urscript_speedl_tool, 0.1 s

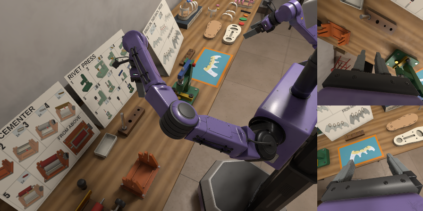R 492 653 1104, -54 74 39, 59 0 81, 94. L -60 667 661, 10 97 -21, 23 18 96, 29. Base. Camera 1649, 0 75 66, 100 0 0

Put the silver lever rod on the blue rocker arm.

speedl(in_tool([0.000, 0.000, 0.000, 0.00, 0.00, 0.00]), a=5) # right
rq_move(0) # right
speedl(in_tool([0.102, -0.041, 0.031, -0.28, 0.03, -1.15]), a=5) # left
rq_move(175) # left
set_base([0.000, 0.000, 0.00])
